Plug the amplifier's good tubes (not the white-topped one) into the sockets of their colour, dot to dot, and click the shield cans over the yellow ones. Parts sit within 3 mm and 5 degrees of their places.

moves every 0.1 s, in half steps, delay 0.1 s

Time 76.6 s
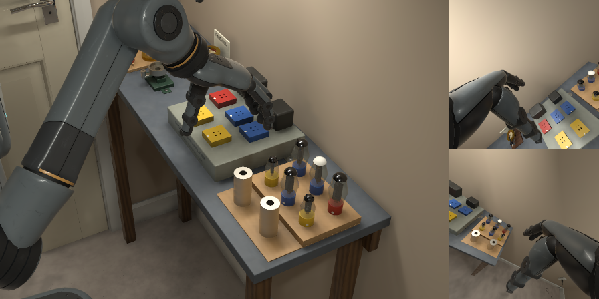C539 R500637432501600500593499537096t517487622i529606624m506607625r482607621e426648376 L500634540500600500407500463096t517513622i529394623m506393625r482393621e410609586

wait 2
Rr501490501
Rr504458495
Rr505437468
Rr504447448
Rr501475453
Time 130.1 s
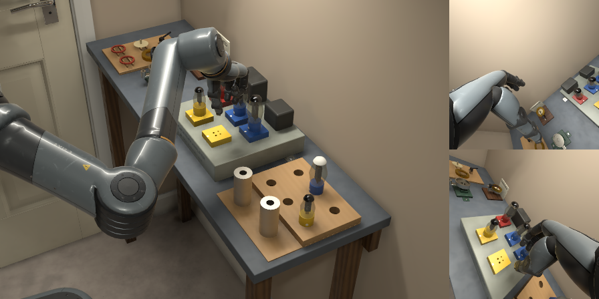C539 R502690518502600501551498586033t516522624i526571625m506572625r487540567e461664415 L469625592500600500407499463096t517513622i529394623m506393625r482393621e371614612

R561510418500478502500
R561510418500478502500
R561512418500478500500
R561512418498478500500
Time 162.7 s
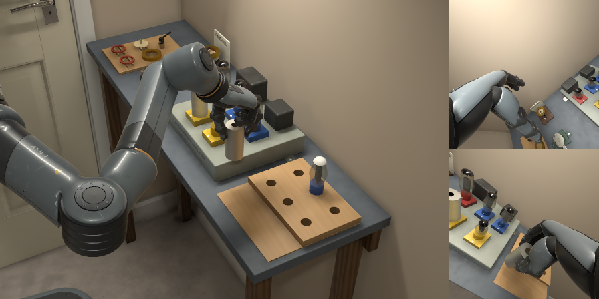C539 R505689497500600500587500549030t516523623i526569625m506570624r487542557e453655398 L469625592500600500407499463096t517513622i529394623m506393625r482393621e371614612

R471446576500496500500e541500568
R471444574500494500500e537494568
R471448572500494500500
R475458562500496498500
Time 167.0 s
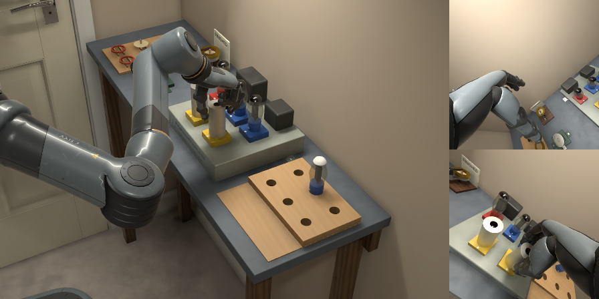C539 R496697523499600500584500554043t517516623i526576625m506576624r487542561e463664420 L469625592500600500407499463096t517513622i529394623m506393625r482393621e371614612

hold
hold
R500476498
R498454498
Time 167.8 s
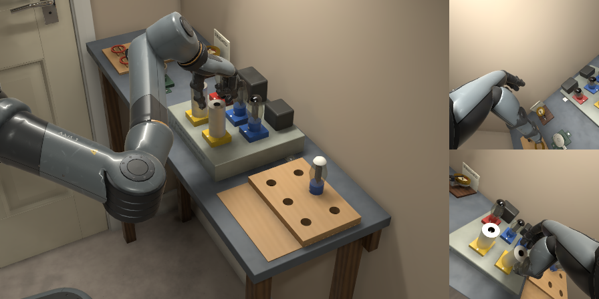C539 R494688522500600500584500554042t517517623i526576625m506576624r487541566e464660420 L469625592500600500407499463096t517513622i529394623m506393625r482393621e371614612

R478524484
R490534492
R496542496
R496552496m500500501
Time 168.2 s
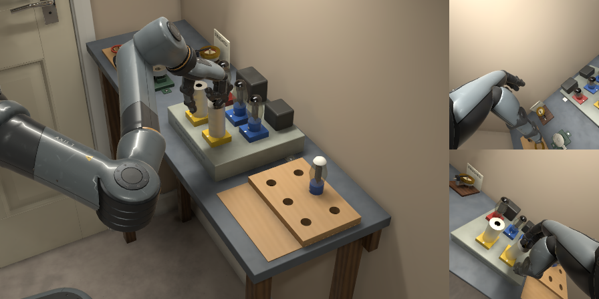C539 R490689519502600501584498554042t517517623i526576624m506576624r487541566e462662416 L469625592500600500407500463096t517513622i529394623m506393625r482393621e371614612

R496552498i500500501
R496548498m500500502
R498532500
R500514500e506490508
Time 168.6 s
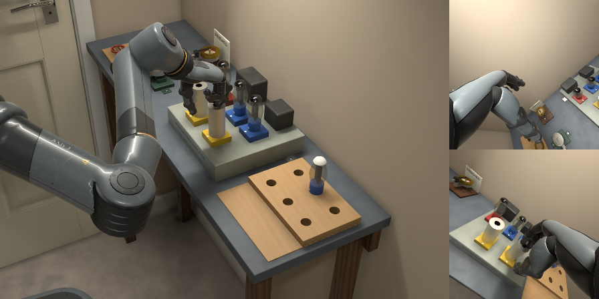C539 R490690519505600503584494553043t517517623i526577624m506577623r487541566e461663415 L468625592500600500407500463096t517513622i529394623m506393625r482393621e371614612

R502498502i500499501m500499502e508486506
R502486502i500499501e508486508
R500484500
hold
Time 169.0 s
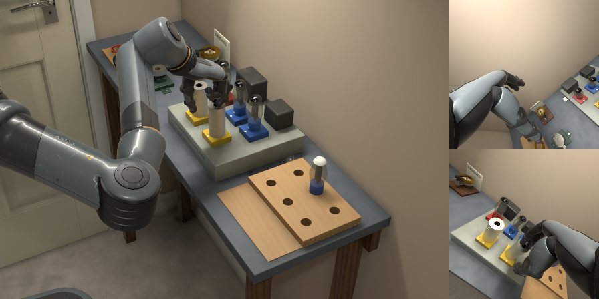C539 R490688519501600500584499554042t517517623i526576625m506576626r487541566e462661416 L469625592499600500407499463096t517513622i529394623m506393625r482393621e371614612

Ri500500499m500500499
hold
R502500502
hold
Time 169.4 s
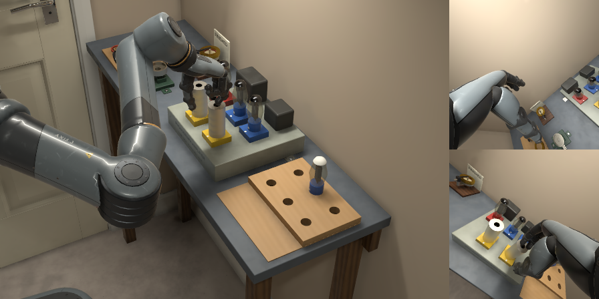C539 R489687519500600500584500554042t517517623i526576625m506576625r487541566e463660417 L469625592500600500407500463096t517513622i529394623m506393625r482393621e371614612

hold
hold
R500476498t500494500i501506500m500506500
R502450494
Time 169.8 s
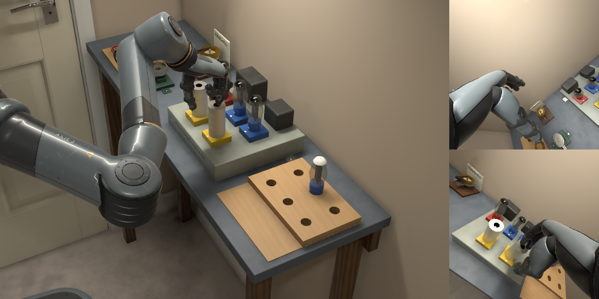C539 R490687519500600500584500554042t517517623i526576624m506576625r487541566e463660417 L469625592500600500407499463096t517513622i529394623m506393625r482393621e371614612

R512434480
R524434462i500502500
R538450442
R549470426t500499500
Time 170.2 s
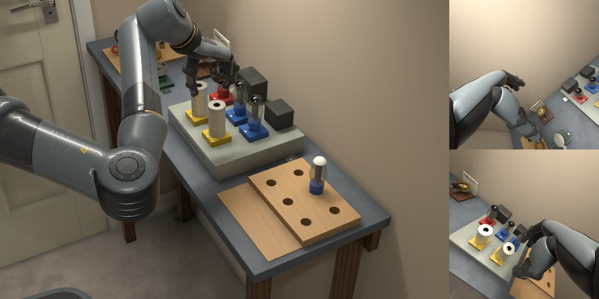C539 R493673513500600500584500554053t517512623i527582624m506582625r487541566e463654414 L469625592500600500407499463096t517513622i529394623m506393625r482393621e371614612

R551482422e469476436
R547484426e468472442
R536488442
R524492462
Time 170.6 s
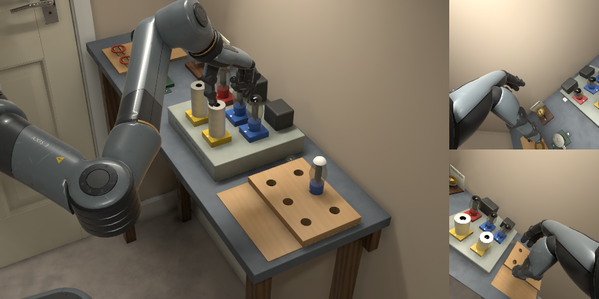C539 R503669497500600500585500553054t517511623i527582624m506582625r487541566e457649402 L469625592499600500407499463096t517513622i529394623m506393625r482393621e371614612

R514496482
hold
R500500500
hold
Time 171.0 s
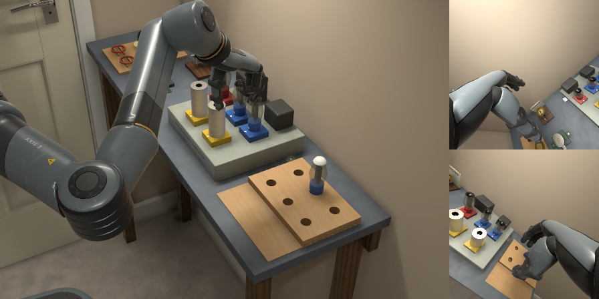C539 R506668493500600500584500554054t517511623i527582624m506582625r487541566e455647398 L469625592500600500407499463096t517513622i529394623m506393625r482393621e371614612

hold
hold
hold
hold
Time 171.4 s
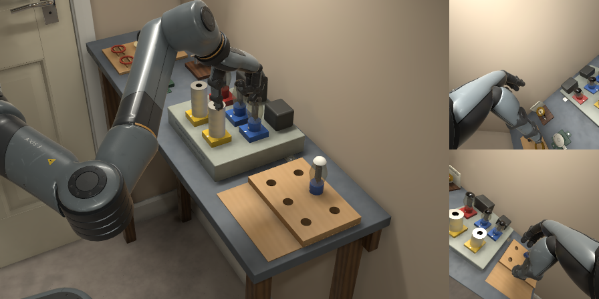C539 R506668493500600500584500553054t517511623i527582624m506582625r487541566e455647398 L469625592500600500407499463096t517513622i529394623m506393625r482393621e371614612

hold
hold
hold
hold
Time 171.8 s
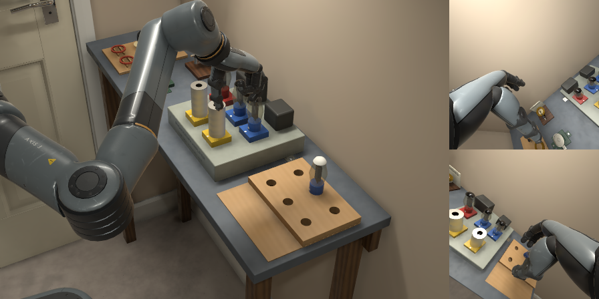C539 R506668493500600500584500553054t517511623i527582624m506582625r487541566e455647398 L469625592500600500407499463096t517513622i529394623m506393625r482393621e371614612

done
